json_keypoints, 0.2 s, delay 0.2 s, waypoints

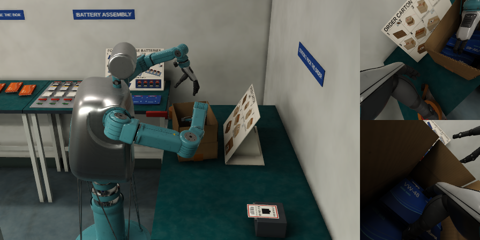R 478 72 62, 0 -5 -100, 4 100 -5, 92, tips 16 -7 124, 22 101 125, 4 99 126. L 479 336 222, -36 10 -93, -90 24 37, 96, tips 15 10 124, 21 -104 125, 4 -104 125. Base. Camera 117 -1711 1066, 14 88 -45, 99 -17 -1
{"right": {"points": [478.4, 78.1, 182.2, 476.4, 15.6, 65.3, 480.5, 127.8, 59.3], "thumb": [15.8, -7.4, 124.4], "index": [21.9, 101.0, 125.3], "middle": [3.8, 99.1, 126.4]}, "left": {"points": [522.3, 323.7, 333.4, 427.4, 349.8, 243.7, 531.3, 321.8, 200.5], "thumb": [15.0, 9.9, 123.7], "index": [21.4, -103.6, 124.6], "middle": [3.6, -104.2, 125.0]}, "base": [0.0, 0.0, 0.000]}

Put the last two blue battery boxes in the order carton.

{"right": {"points": [478.8, 77.5, 214.5, 476.6, 15.6, 97.4, 480.3, 127.6, 91.9], "thumb": [16.1, -7.2, 124.4], "index": [21.7, 100.1, 125.8], "middle": [3.8, 99.3, 126.4]}, "left": {"points": [522.6, 323.1, 334.2, 427.5, 349.7, 244.7, 531.2, 321.2, 201.2], "thumb": [15.0, 8.6, 124.0], "index": [21.5, -104.3, 124.7], "middle": [3.7, -103.7, 125.6]}, "base": [0.6, -0.1, 0.000]}
